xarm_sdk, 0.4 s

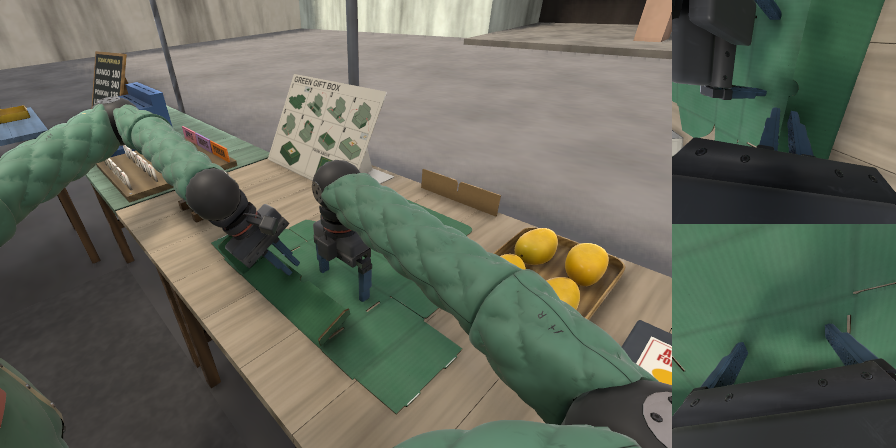R 667 -35 15, 0 0 -100, 1 -100 0, 109. L 597 46 45, 46 -24 -85, -88 -1 -48, 13. Base. Camera 298 -484 513, 53 66 -53, 76 -65 -5
right.set_servo_cartesian([667.3, -35.4, 14.8, 180.0, 0.1, 0.4])
right.set_gripper_position(841)
left.set_servo_cartesian([597.0, 46.3, 44.9, -150.8, -12.3, -96.3])
left.set_gripper_position(100)
base.move(0.0, 0.0, 0.0)

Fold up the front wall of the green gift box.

right.set_servo_cartesian([667.7, -35.1, 1.1, 179.7, 0.2, 0.4])
right.set_gripper_position(850)
left.set_servo_cartesian([596.9, 45.8, 37.0, -151.3, -12.3, -96.2])
left.set_gripper_position(122)
base.move(0.0, -0.1, 0.0)
